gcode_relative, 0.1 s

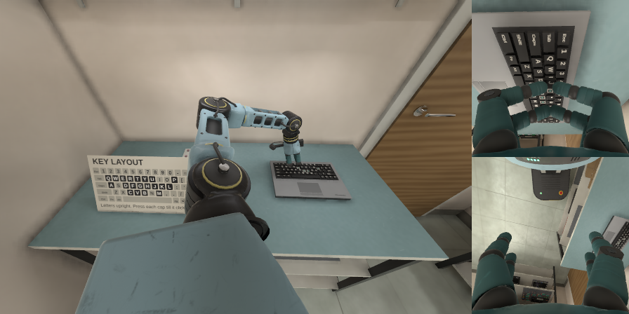R 285 -6 1236, 0 0 -100, 0 100 0, 112, tips 19 -66 131, 19 66 131, -19 66 131, -19 -66 131. L 445 542 857, 26 -8 -96, 28 96 0, 5, tips 19 10 109, 19 -11 110, -19 -6 107, -19 6 108. Base. Head 77 42. Camera 70 84 1376, 16 72 -68, 98 -22 0

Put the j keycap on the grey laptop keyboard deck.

T2 G91 G1 X19.8 Y-10.2 Z-3.0 A0.0 B0.0 C0.0 S0.0
